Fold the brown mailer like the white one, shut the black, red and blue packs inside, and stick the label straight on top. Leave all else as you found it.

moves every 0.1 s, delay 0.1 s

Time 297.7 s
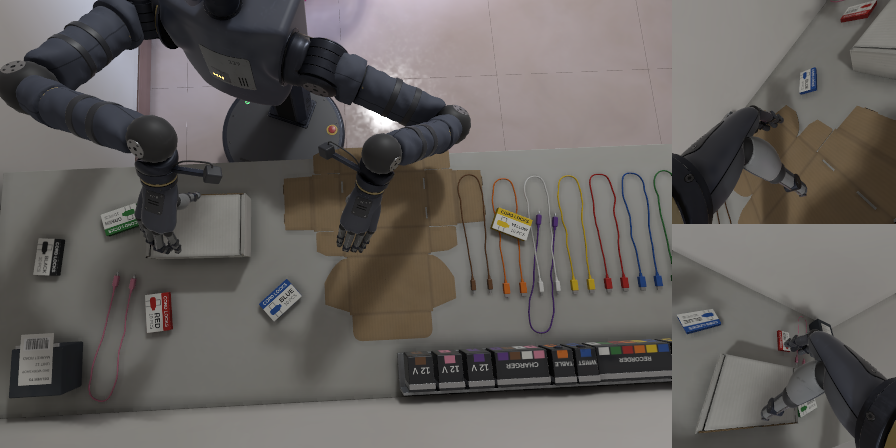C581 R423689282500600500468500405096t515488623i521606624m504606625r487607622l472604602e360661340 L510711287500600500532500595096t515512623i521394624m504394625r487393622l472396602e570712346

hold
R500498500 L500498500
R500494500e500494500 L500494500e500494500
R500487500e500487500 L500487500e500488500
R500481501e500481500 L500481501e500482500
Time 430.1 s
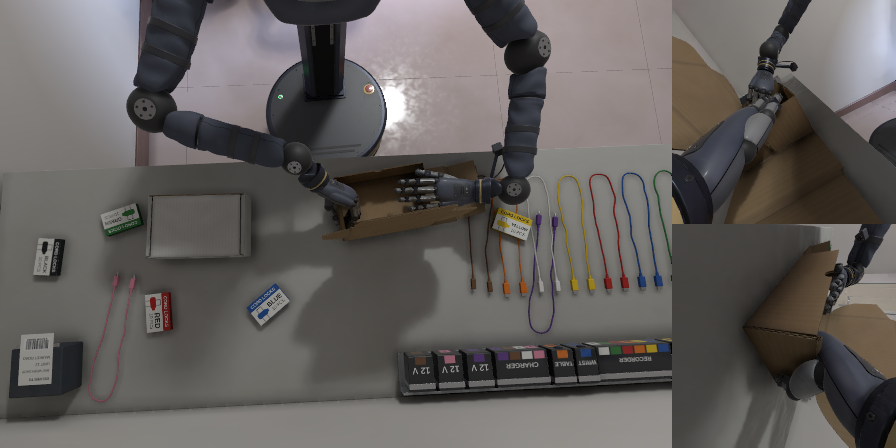C581 R505740291503570428599508512004t513537623i520555623m505556623r488555620l473559609e407682339 L560743314451586511587549508028t550395575i526357597m504347602r482355598l460378586e610694381

R499529496 Ll500500498
R499529496 Ll500499497
Ri500488495 Ll500499496
Ll500498496
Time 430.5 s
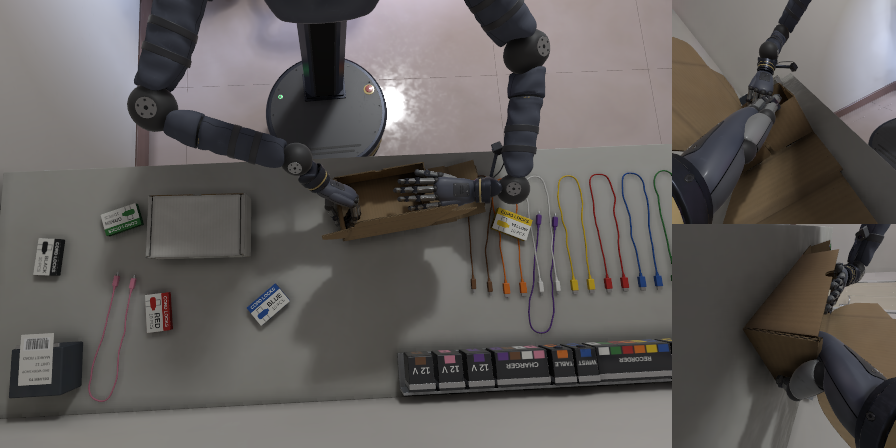C581 R506740291503571429599508512004t511536623i520554623m505555623r488555621l473559609e407682339 L560743314451586511587549508027t549394575i526357597m504347602r482355598l459377586e609694380

Ll500498495
Ll500499496
Lt502503504
Ll501500500
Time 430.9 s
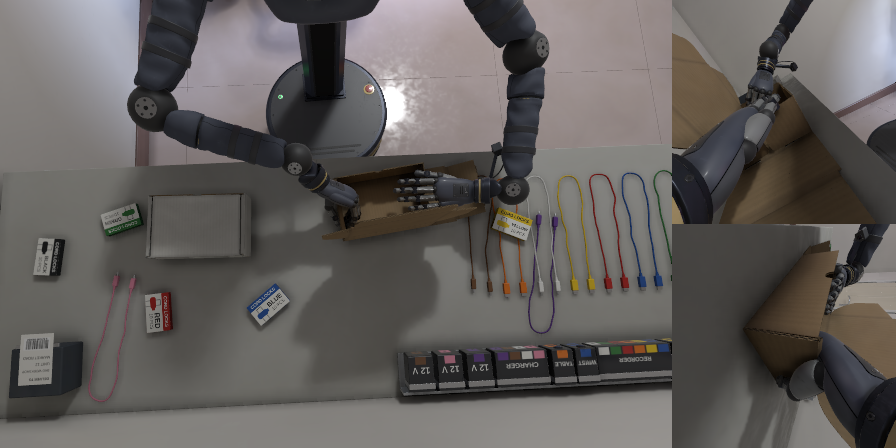C581 R506740291503571429599508512004t511536623i521554623m505555623r488555621l473559609e407682339 L560744315451586513587548509026t548393573i526357597m504347602r482355598l459376580e609694380

R499525495 Ll501501503
R500518493496495499500 Lt503503504
R501511491496494498500 Lt503504505l500501504
R502504490496494498500 Ll500501503
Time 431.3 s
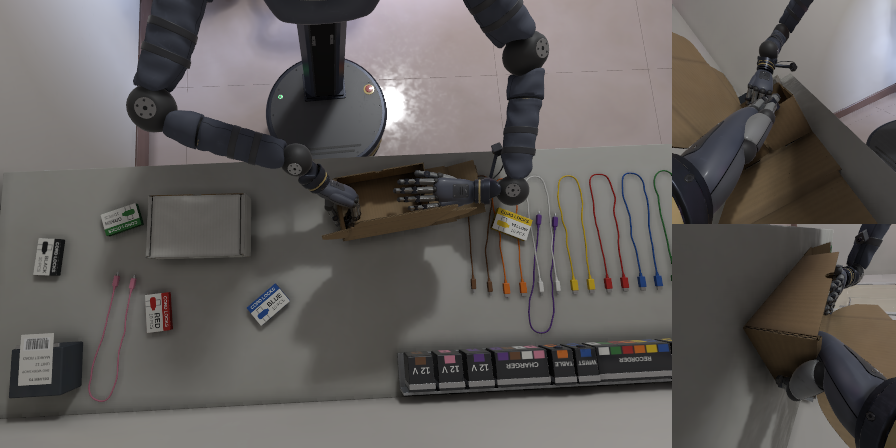C581 R506740291504570429599509514004t512536623i521554623m505555623r488554621l473559609e407681338 L560744314451586513587549509027t548394573i526357597m504347602r482355598l460375582e609694380

R503501490
R502501492 Ll499503504
R501502496 Ll499503504
Rt506533483i498486493 Ll499504504
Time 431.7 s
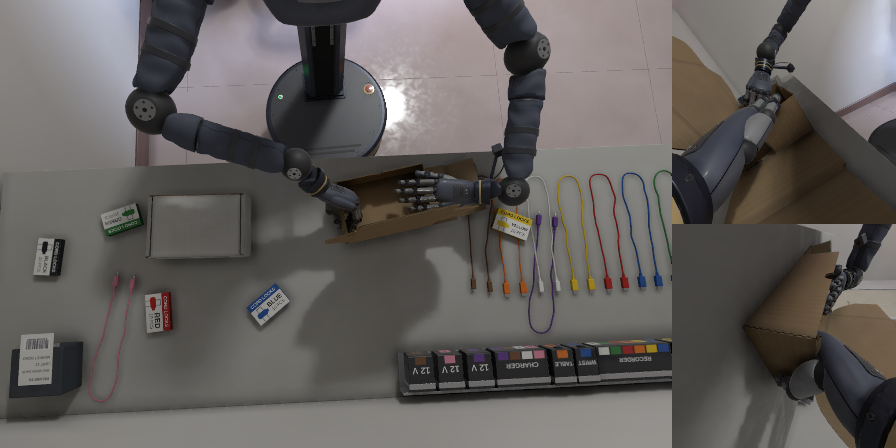C581 R506739289506569428598509517004t514537623i522556624m505556623r488556621l473559609e407679338 L560744314451586512587549508028t549394574i526357597m504347602r482355598l461376584e610694381

R500506497 L500515502
R500512497 Lt501502504l499502503
R500519497 Ll499502502
R500525497 L501515502l499501502
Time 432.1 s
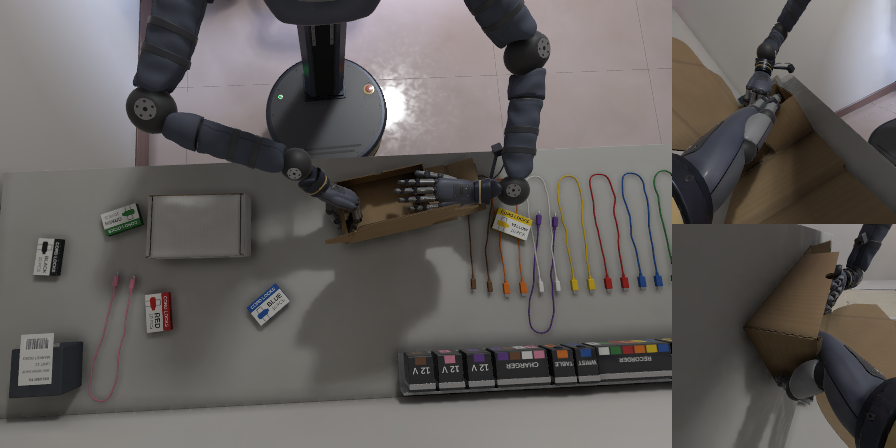C581 R507740289506570428598508516004t512536623i519555623m505556623r488555621l473559609e408680338 L560744314451586512587548508027t549394575i526357597m504347602r482355598l460377586e609694380

R500529497498497498500t507534482i501487494 Lt502503503l499501501
R499529497 Lt504504503l499501501
Ri501488495 Lt506504502l500501501
Ll500501501
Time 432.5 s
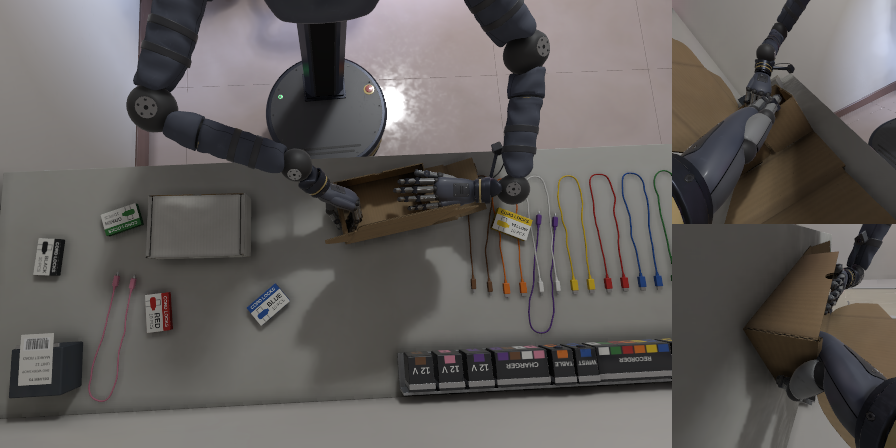C581 R507740289506571430598508516004t511536623i520554623m505555623r488555621l473559609e408679337 L560743314451586511587549508028t549395576i526357597m504347602r482355598l460378587e609694380

hold
Lt505503501
Lt504502501l499500499
hold
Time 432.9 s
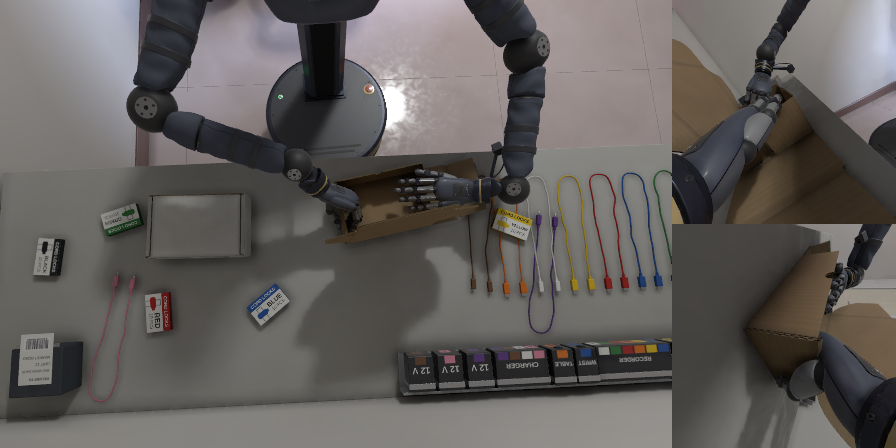C581 R507740289506571430598508516004t511536623i520554623m505555623r488555621l473559609e408679337 L560743314451586511587549508028t550395575i526357597m504347602r482355598l460378587e609694380

Ll500500499
Rt508532485i500490496m500497499 Ll500500498
Rt507526489i501493497m499499499r500499500 Lt502501502l500500498
Rt507522492i501496498m499500500 Lt501501502l499500498
Rt506519494i501497499m500501501r501500500 Lt500501502l499499497
Rt506517495i500498500m500501501r500501500 Lt499501502l499498496
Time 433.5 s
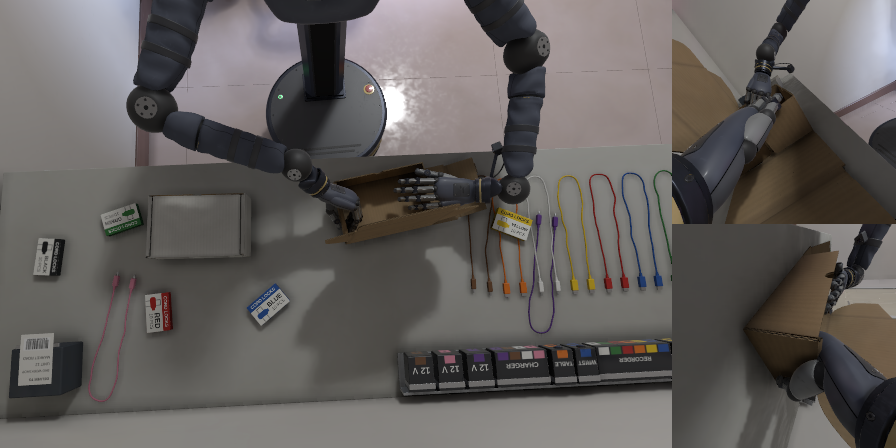C581 R507740290506571430598508517005t510535623i521554623m504556623r488555621l473559609e408679337 L560744314451586511587548508028t550394574i526357597m504347602r482355598l460378586e609694380

R499528496t506515496i500499500m500502501 Lt501502502l499498495
R499528495t506514496i499500500 Ll499498495
R498529495 Lt502502502l499498495
Rt506514496i500501500 Ll499497494
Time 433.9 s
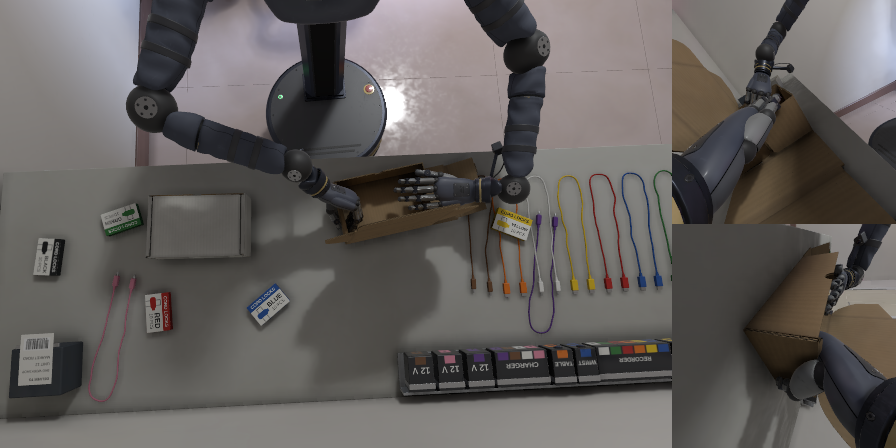C581 R507740290507571430598508518008t510534624i520555623m504557624r488556621l473559609e409678337 L560744314451586511587548508027t549394574i526357597m504347602r482355598l459375583e609694380

R498530496t506513496 Lt502502502l499498494
Rm500501500 Ll500498495
R498530496t505512497 Ll500499495
Lt502502504l500500497
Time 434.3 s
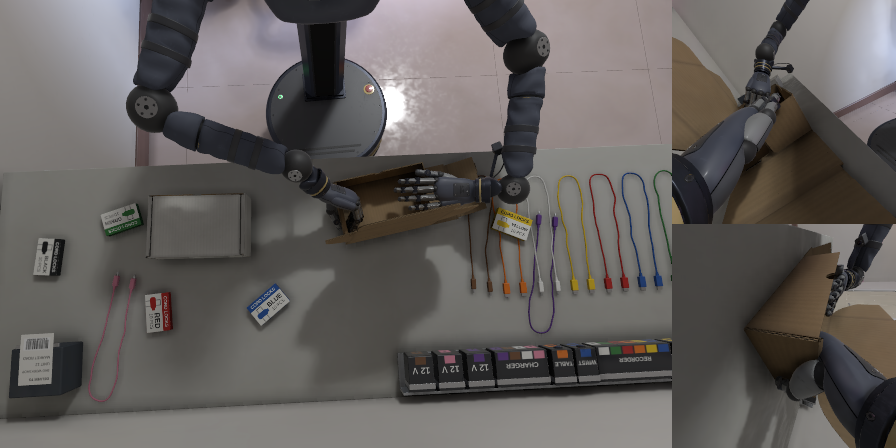C581 R507740289507571430598509518008t511534623i521556623m504558624r488556621l473559609e409678336 L560744315451586513587548509026t549393572i526357597m504347602r482355598l459373578e609694380

Lt501503505l500500499
L500513498l500501502
Lt501504506l500501503
Lt501504506l500502504
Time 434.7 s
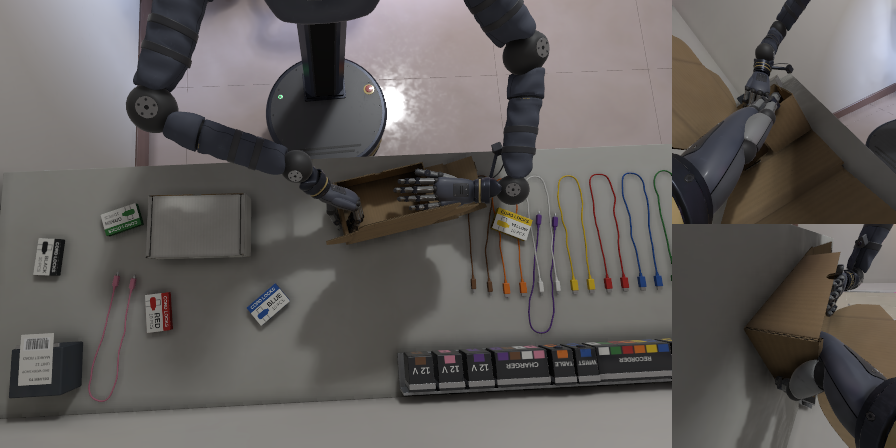C581 R507740289507571429598509519008t512534624i521556624m504558624r488556621l473559609e409678336 L560744315451586513587548509027t549394573i526357597m504347602r482355598l459373577e609694380

Ll500502504
Rt504510497 Lt500503506l500502504
R498526497t502504499
R499521496497498497500t500499500i500501500 L501513498t500503505l500502503
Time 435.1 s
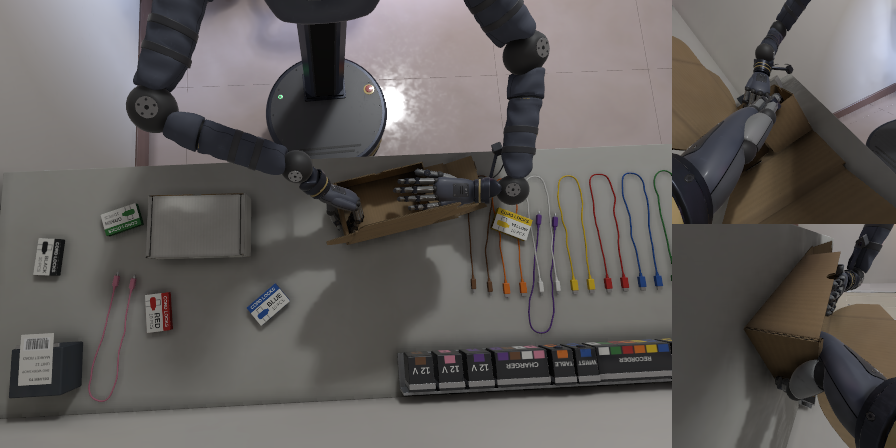C581 R507740289507571430598509519008t512534623i521557624m504558624r487556621l473559609e409677336 L560744315451586513587548509027t550394574i526357597m504347602r482355598l460375581e609694380

R500515494496497497500 Lt499503505
R500509492495497497500 Lt500503505l500502503
R501503490494496498500 L501512499t501504505
R501499489494496498500t500503500i500499500 L501512499l500502503
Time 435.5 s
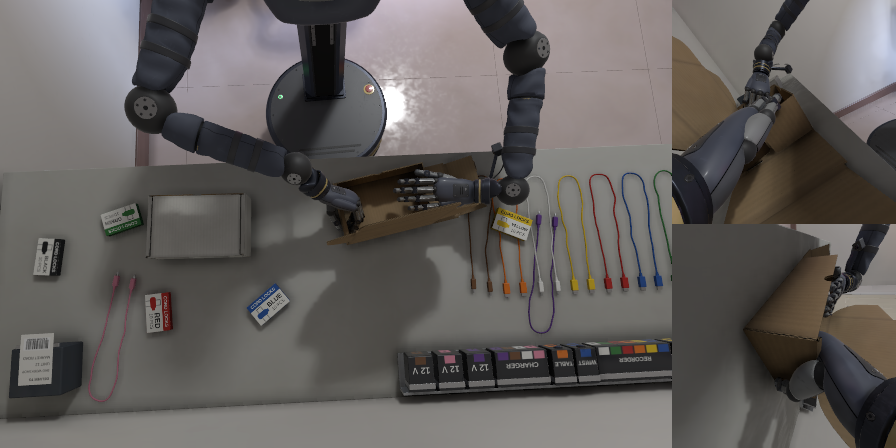C581 R508740289510571431597508522012t512531624i521557624m504558624r487556621l473559609e409676336 L560744314451586513587548508028t550395575i526357597m504347602r482355598l460376583e609694380

R501498490 Lt500503504l500502503
Rt499504499 Ll500502503
R500501496499499499500i500499500 Lt499502503l500502503
Rt499504499 Lt499501503
